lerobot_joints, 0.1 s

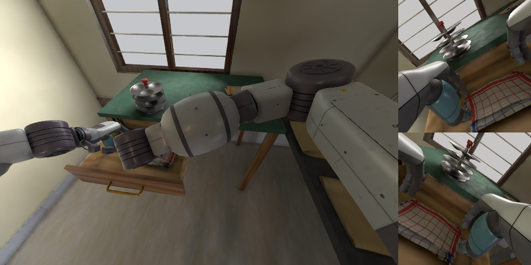R joints 125 5 -105 118 -139 97 -62, 584 211 775, 15 3 -99, 99 -2 15, 33, tips 21 31 154, 30 85 155, 6 84 155. L joints 99 93 -83 134 36 -43 65, 593 394 771, 16 -5 -99, -99 2 -17, 33, tips 21 -32 153, 30 -85 154, 6 -84 154. Torso joints 286. Base. Head 7 46. Camera 256 10 1237, 69 8 -72, 12 -99 0
{"right_j1.pos": 125.3, "right_j2.pos": 5.3, "right_j3.pos": -105.0, "right_j4.pos": 118.2, "right_j5.pos": -139.3, "right_j6.pos": 96.7, "right_j7.pos": -62.4, "right_grip.pos": 27, "right_thumb_x.pos": 21.3, "right_thumb_y.pos": 31.4, "right_thumb_z.pos": 153.6, "right_index_x.pos": 29.7, "right_index_y.pos": 84.6, "right_index_z.pos": 154.8, "right_middle_x.pos": 5.8, "right_middle_y.pos": 84.3, "right_middle_z.pos": 154.7, "left_j1.pos": 99.1, "left_j2.pos": 93.1, "left_j3.pos": -83.2, "left_j4.pos": 134.0, "left_j5.pos": 35.6, "left_j6.pos": -43.3, "left_j7.pos": 64.9, "left_grip.pos": 27, "left_thumb_x.pos": 21.3, "left_thumb_y.pos": -31.6, "left_thumb_z.pos": 153.1, "left_index_x.pos": 29.6, "left_index_y.pos": -84.8, "left_index_z.pos": 154.1, "left_middle_x.pos": 5.7, "left_middle_y.pos": -84.3, "left_middle_z.pos": 154.0, "t1.pos": 286.4, "forward.pos": 0.0, "left.pos": 0.0, "turn_left.pos": 0.0, "pan.pos": 6.8, "tilt.pos": 45.8}

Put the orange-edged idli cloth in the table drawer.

{"right_j1.pos": 126.5, "right_j2.pos": 7.1, "right_j3.pos": -102.9, "right_j4.pos": 118.4, "right_j5.pos": -136.5, "right_j6.pos": 95.5, "right_j7.pos": -64.4, "right_grip.pos": 28, "right_thumb_x.pos": 21.0, "right_thumb_y.pos": 31.1, "right_thumb_z.pos": 153.3, "right_index_x.pos": 29.7, "right_index_y.pos": 84.8, "right_index_z.pos": 154.8, "right_middle_x.pos": 5.8, "right_middle_y.pos": 84.5, "right_middle_z.pos": 154.3, "left_j1.pos": 100.6, "left_j2.pos": 91.9, "left_j3.pos": -80.3, "left_j4.pos": 133.6, "left_j5.pos": 42.9, "left_j6.pos": -47.0, "left_j7.pos": 60.1, "left_grip.pos": 27, "left_thumb_x.pos": 21.3, "left_thumb_y.pos": -31.9, "left_thumb_z.pos": 153.0, "left_index_x.pos": 29.7, "left_index_y.pos": -85.0, "left_index_z.pos": 154.1, "left_middle_x.pos": 5.8, "left_middle_y.pos": -84.2, "left_middle_z.pos": 154.2, "t1.pos": 286.4, "forward.pos": 0.0, "left.pos": 0.0, "turn_left.pos": 0.0, "pan.pos": 6.8, "tilt.pos": 45.8}
